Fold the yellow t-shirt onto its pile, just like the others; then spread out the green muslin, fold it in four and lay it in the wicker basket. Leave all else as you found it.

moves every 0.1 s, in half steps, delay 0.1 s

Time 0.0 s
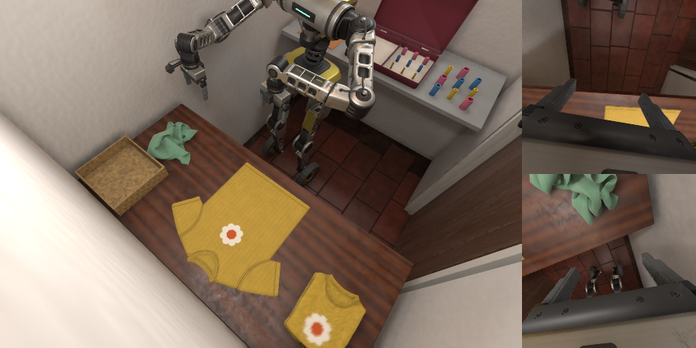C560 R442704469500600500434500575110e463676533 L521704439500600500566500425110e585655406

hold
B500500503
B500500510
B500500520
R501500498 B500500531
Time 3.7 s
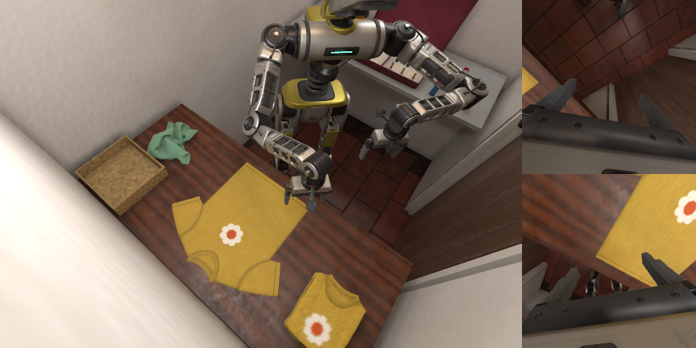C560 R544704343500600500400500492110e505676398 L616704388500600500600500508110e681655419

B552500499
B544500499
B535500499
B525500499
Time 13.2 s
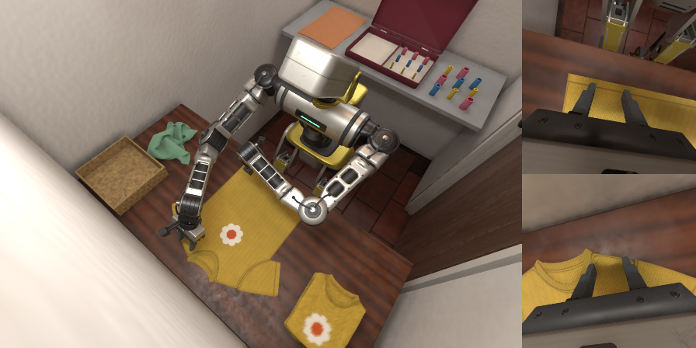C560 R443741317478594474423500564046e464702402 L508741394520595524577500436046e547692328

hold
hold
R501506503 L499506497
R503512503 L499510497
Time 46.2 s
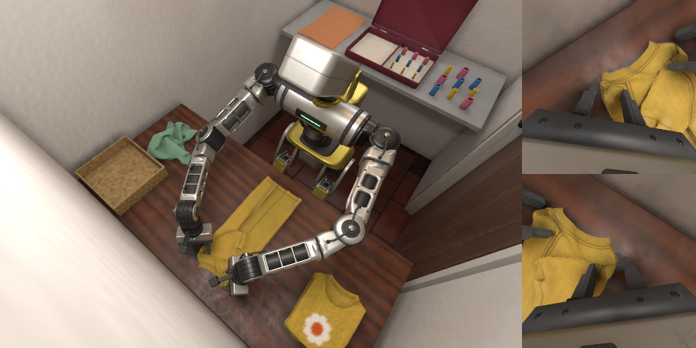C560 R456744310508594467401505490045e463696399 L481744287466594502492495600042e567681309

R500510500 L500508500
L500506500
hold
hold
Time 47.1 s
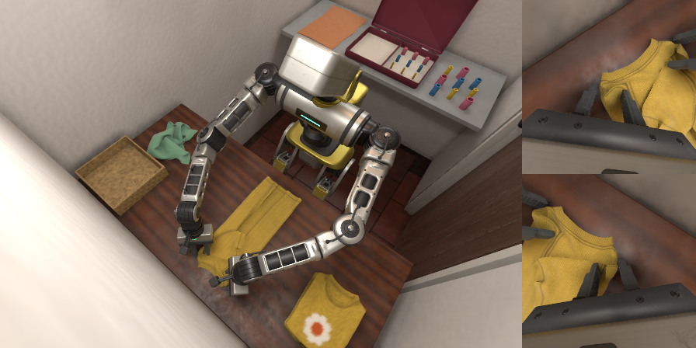C560 R457745309508594467401505490033e464696399 L481745287466594502492495600042e567681309

R504506502 L500504504
R504506502502500501494 L500504504501500498484
hold
R502506501500500500495 L499504502498500499494
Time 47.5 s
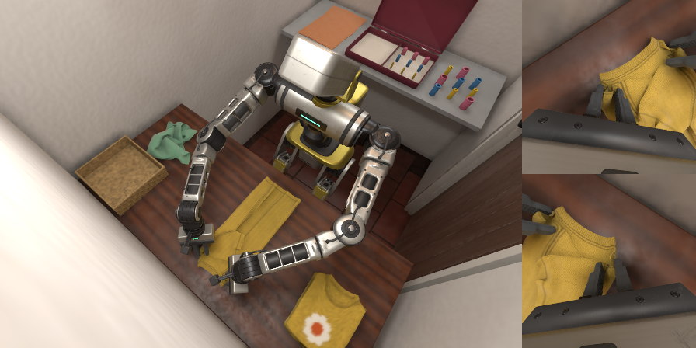C560 R458745310508594466401505490020e464696399 L481745288466594502492495600021e567681309

R504506502500500500500 L501504503
R501506503502500501494 L501506503500500500495
R504508502
R504508502502500501497 L501506503501500498496
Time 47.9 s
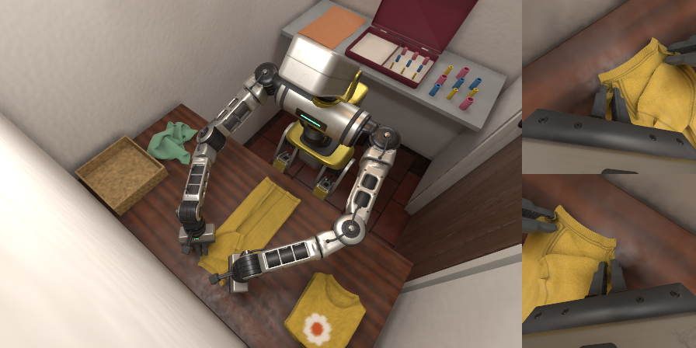C560 R458745310508594466401505490009e463697399 L481745289466594501492496600010e568681309

L500506504
R503508503 L500506504
hold
hold
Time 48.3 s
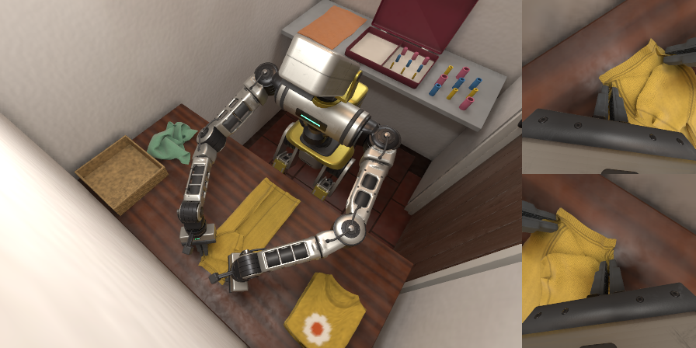C560 R459745310507594466401504490005e464697400 L481745289466594502492495600005e567681309

R502508501501500498509 L502506501501500498496
R502508501501500498490
hold
R499508502
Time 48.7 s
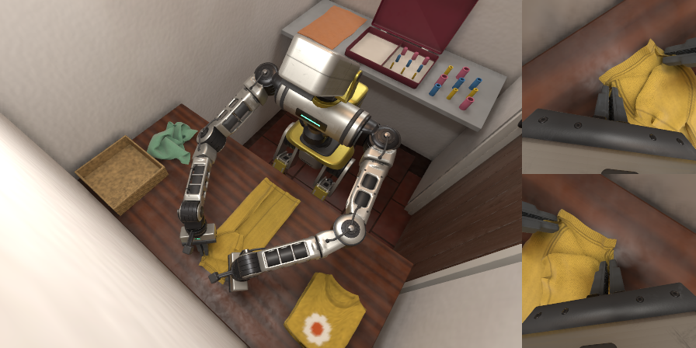C560 R459745310508594466401505490004e464697400 L481745290466594502492495600004e567681309

hold
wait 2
R507476509501492503500 L508476508498508499500
R514446517503484503500 L515444515496516498500
R518430523501480503500 L519428521496520498500
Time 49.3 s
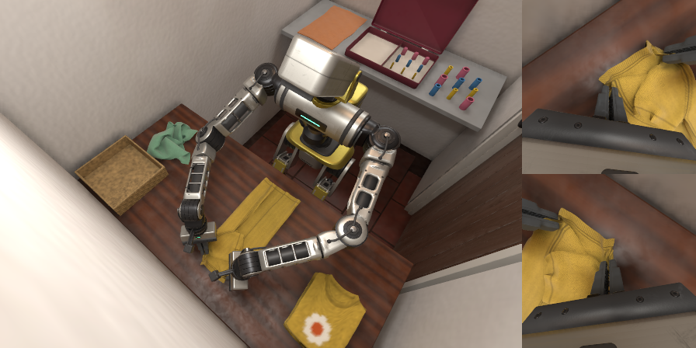C560 R460742311508594467401504486004e463697400 L482742291467594502496496600004e569680308

R519432526501480503500e474478515 L521432526498520499500
R521436526500478504500 L524438530498520499500e531462483
R526440531500478504500 L528440531496522498500
R528442536501480503500 L531440535496522498500
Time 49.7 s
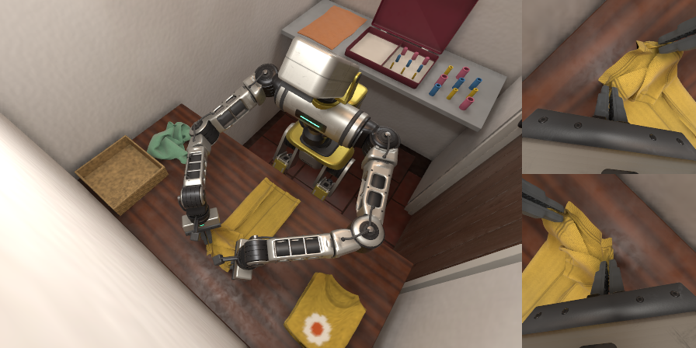C560 R465727316510594468404501471004e458693404 L487727297467594505511499599004e575673304

R530446537501480503500 L532446537498520499500
R532452537499478502500 L535452541498520499500
R534456543499478502500 L537456542496522500500
R535462545501480503500 L539460545496522500500
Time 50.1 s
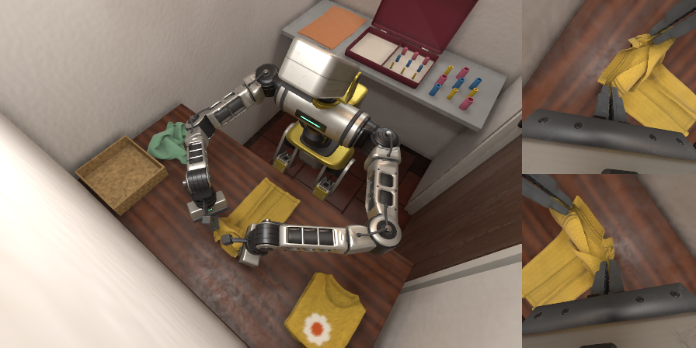C560 R471717323513594469409499459004e454690407 L493717304468595507524501597004e582666301

R537466546501480503500 L541466548498520499500
R539472547499480502500 L542474549498520499500
R539478547498480504500 L542478550498520499500
R542486549500478504500 L542484550496522498500
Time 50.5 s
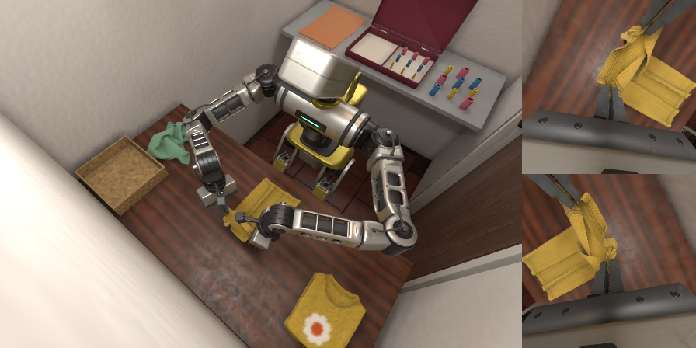C560 R480709335516594470417496444004e451689412 L503709315469595509540504592004e590663300

R542492550501478503500 L543490551496522498500
R542498550499478502500 L543498551497520501500
R540502550499480502500 L543504553497520501500
R542508550499480502500 L543510551497522501500
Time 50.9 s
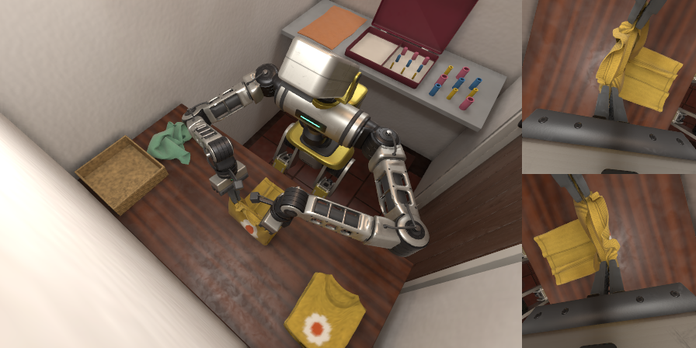C560 R489707345518594472427493432004e450690416 L512707327470595511553507584004e596662299

R540516550499480502500e494508524 L543516551500520500500
R539522547500486500500 L542522550501512498500
R539528547 L541526548503506499500
R538534544503500497500 L539532545503502499500e517510501
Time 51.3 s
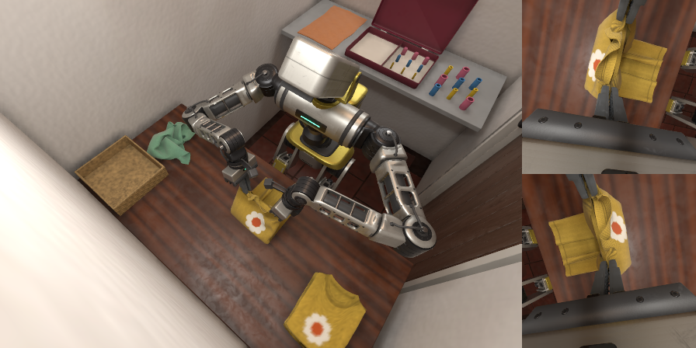C560 R498711356520594474435492424004e449693421 L521711338471595514563507578004e601664299

R536538544504500495500 L538538544503500497500e516512498
R533542540 L534544543503500497500e509514499
R529546539502498496500 L533548540503502497500
R528550536503498497500 L531550535503502497500
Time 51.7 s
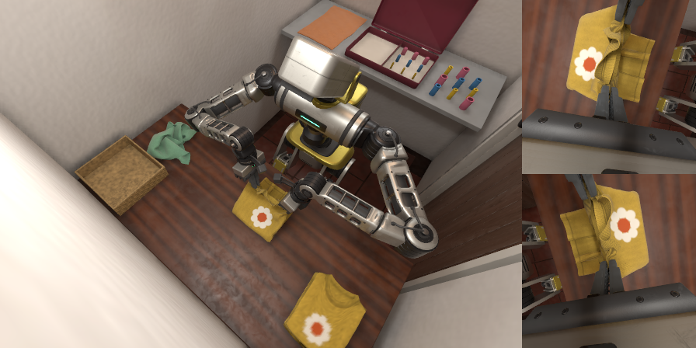C560 R505720365522594475435495424004e449698426 L529720347472595517563505578004e605667299

R527554533503498497500 L527554533504500500500
R525558528 L526558531504500500500
R521560526502500496500 L524560525503502497500
R518560523502500496500 L521560522
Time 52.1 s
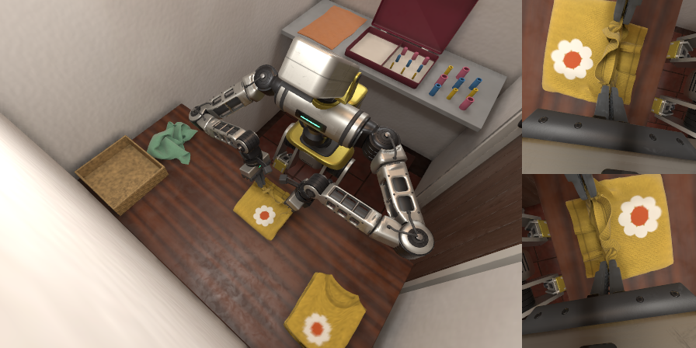C560 R511732372524594477436498424004e451704433 L535732354473594520563502577004e607673300

R514558519502498496500 L517558520503502499500
R508536512 L510536513
hold
hold
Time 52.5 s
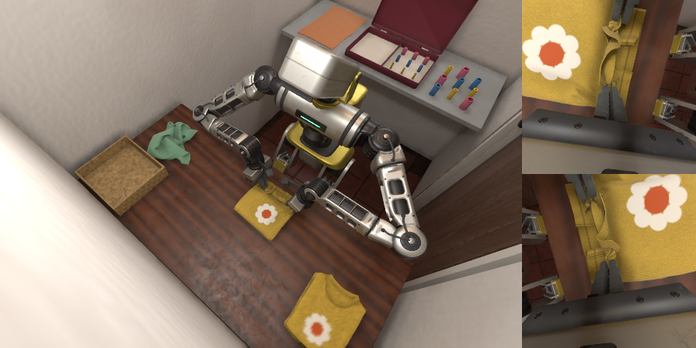C560 R514741375527594478436500423004e453709440 L537741358474594521564501577004e607680301

L501500498
hold
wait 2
R494484493 L496484494
R489472489 L493472486
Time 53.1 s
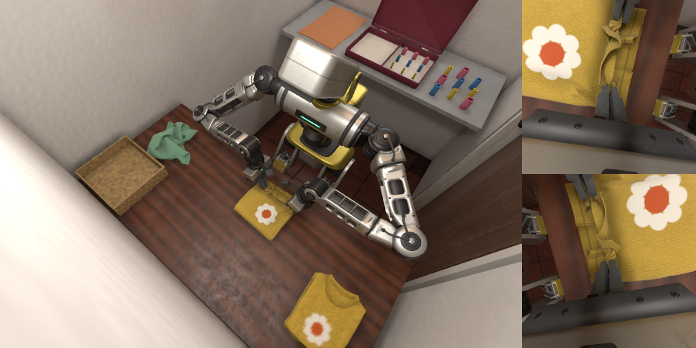C560 R513741375527594478436500423004e453709440 L537741357474594521564500577004e608680301

R488490488 L491490485
R489512489 L492514488
R493516495 L494516493
hold
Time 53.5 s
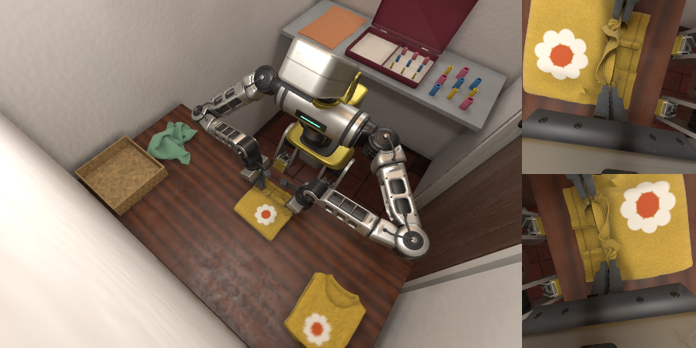C560 R511739373527594478436500423004e452708438 L536739355474594521564500577004e608679300

hold
hold
R500500500502500501510 L502500501500500500510
R499500502502500501520 L502500501500500500520
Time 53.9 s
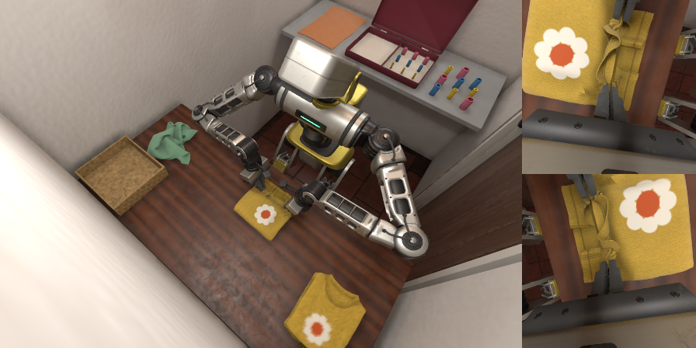C560 R511740372527594478436500423004e453708439 L535740355474594521564500577004e608679300

L502500501
R502500505 L503500503501500498500
R509500515503500499500 L512500512503500497500
R518502525504498495500 L520502519506502496500e506498501
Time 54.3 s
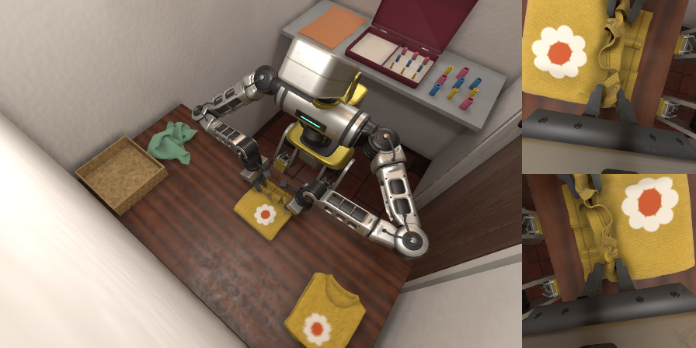C560 R511740373527594479436501423024e453708439 L536740355474594522564500577024e608679300

R522502529507498494500 L524502521507502494500e506498501
R520502530507498494503 L523502523507502494503e504498500
R520502530507498494503 L525502524507502494500
R520498530507498494504 L524498521507502494504
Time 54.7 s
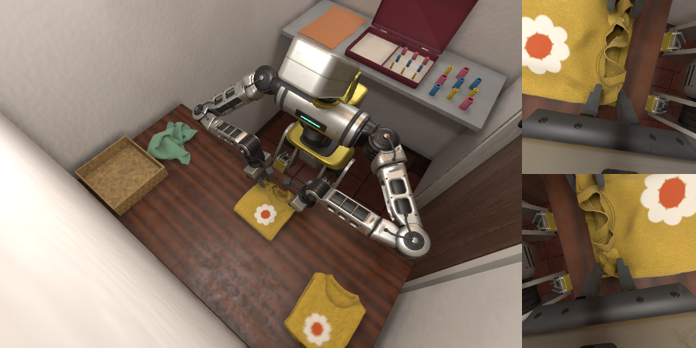C560 R515740380530594483437507422027e453709441 L541741360478594527565493576027e609679301

R510482522505500498500 L519482512502500494500
R502464512504500502505 L512464503500500496505
R497456507503500503500 L508456497497500497500
R492456503503500503505 L503456493497500497505
